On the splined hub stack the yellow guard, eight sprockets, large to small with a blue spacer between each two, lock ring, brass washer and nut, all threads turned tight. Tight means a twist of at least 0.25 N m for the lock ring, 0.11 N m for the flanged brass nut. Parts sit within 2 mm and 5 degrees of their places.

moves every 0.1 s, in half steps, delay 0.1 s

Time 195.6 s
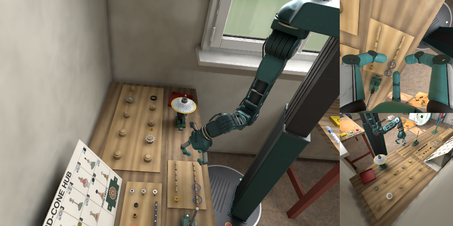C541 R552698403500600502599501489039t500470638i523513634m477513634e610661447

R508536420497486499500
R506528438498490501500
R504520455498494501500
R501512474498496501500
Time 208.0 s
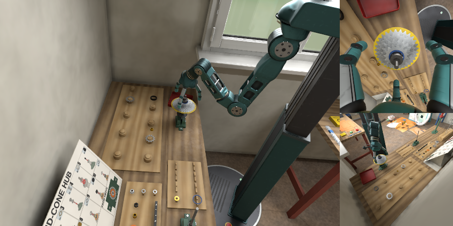C541 R542678495500600500557501418139t500423653i568539653m432539653e602661464

R501444502500492500500t500505500i490494500m510494500
R500458500500492500500t500504500i490494500m510494500
R500474500t500505500i490494500m510494500
R500486500t500507500i490494500m510494500
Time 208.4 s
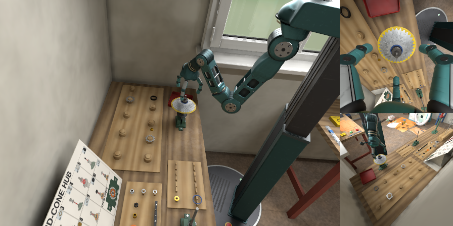C541 R542667495500600500561500421111t500433653i553531653m446531653e594658467

Rt500508500i490494500m510494500
Rt500509500i490494500m510494500
Rt500509500i490494500m510494500
Rt500509500i496497500m504497500
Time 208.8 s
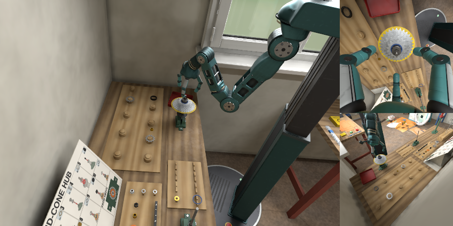C541 R542666495500600500561500421086t500443653i542524653m458524653e593658467

Rt500508500i496497500m504497500
Rt500510500m503498500
Rt500501500i496498500
Rt500505499i490494498m510494498
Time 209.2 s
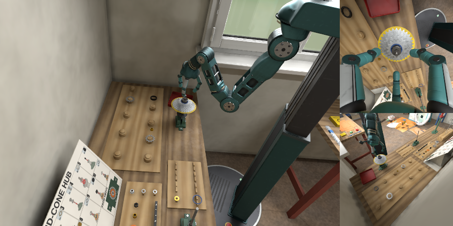C541 R542666495500600500561500421071t500454653i537521653m463521653e593658467

Rt500504500i499500500m501500500 B502500500
Rt500505499i496498499m504498499 B511500500
Rt500503501i504503501m496502501 B525500500
Rt500501500 B540500502
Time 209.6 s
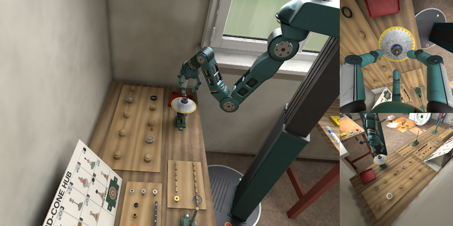C541 R540665496499600500561501421061t500458652i532519652m468519652e589658470

B552500503
B558500503
B559501502
R502498499 B554501502
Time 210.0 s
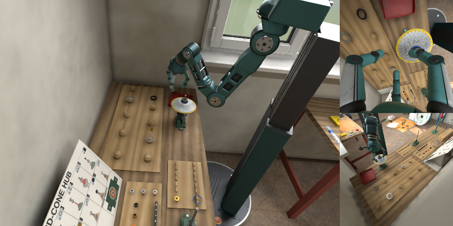C541 R520666506500600500561500421065t500459652i535520653m465520653e569658479

B546500500
B532500498
B516500500
hold
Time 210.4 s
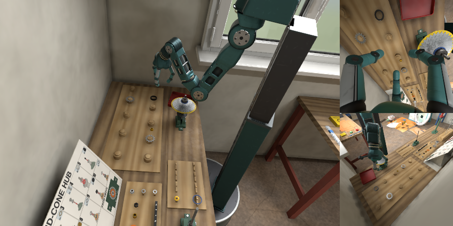C541 R504666514500600500561500421065t500459652i535520653m465520653e556658486

hold
hold
hold
hold
